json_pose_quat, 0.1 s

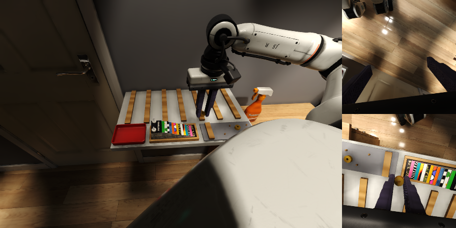R 320 -364 106, -1 -1 -100, 56 83 -1, 21. L 405 245 255, 0 0 -100, 0 100 0, 128. Base. Head -40 46. Camera 131 -52 457, 53 -45 -72, -65 -76 0
{"right": {"position": [0.320, -0.364, 0.106], "rotation": [0.002, -0.293, -0.956, 0.003], "gripper": 0.021}, "left": {"position": [0.405, 0.245, 0.255], "rotation": [0.000, 0.000, 1.000, 0.001], "gripper": 0.128}, "base": [0.000, 0.000, 0.000], "head": [-0.706, 0.801]}

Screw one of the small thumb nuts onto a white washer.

{"right": {"position": [0.361, -0.321, 0.106], "rotation": [0.000, -0.251, -0.968, -0.001], "gripper": 0.013}, "left": {"position": [0.405, 0.245, 0.254], "rotation": [0.000, 0.000, 1.000, 0.000]}}
